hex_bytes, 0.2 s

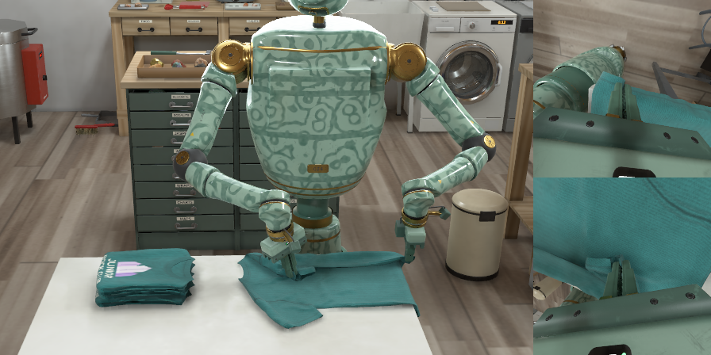R 69 987 1739, 22 96 16, -78 27 -57, 4. L 392 993 1837, 0 98 22, -1 22 -98, 3. Base. Camera 1803, 0 38 92, 100 -1 0

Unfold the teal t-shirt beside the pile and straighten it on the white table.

81D8287F4871801817FDF7F881580085580D7FEFFF800800800
